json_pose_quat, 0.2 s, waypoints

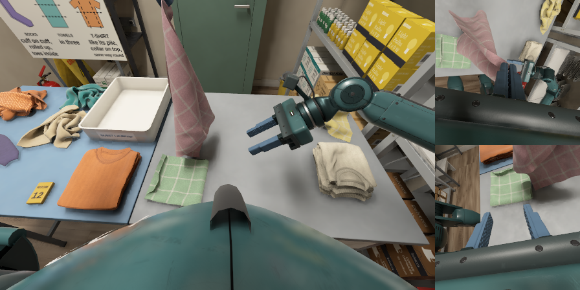R 392 -70 1015, -7 79 -61, 100 1 -10, 52. L 523 126 1262, 5 -51 -86, 2 -86 52, 2. Base. Head 3 51. Camera 105 4 1350, 63 3 -78, 5 -100 0
{"right": {"position": [0.392, -0.070, 1.015], "rotation": [0.342, -0.648, -0.623, -0.276], "gripper": 0.052}, "left": {"position": [0.523, 0.126, 1.262], "rotation": [0.268, 0.963, 0.017, 0.023], "gripper": 0.002}, "base": [0.000, 0.000, 0.000], "head": [0.052, 0.892]}

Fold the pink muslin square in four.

{"right": {"position": [0.397, -0.066, 1.017], "rotation": [0.360, -0.623, -0.627, -0.296]}, "left": {"position": [0.508, 0.126, 1.306], "rotation": [0.299, 0.953, -0.037, 0.012], "gripper": 0.000}, "base": [0.000, 0.001, 0.000]}
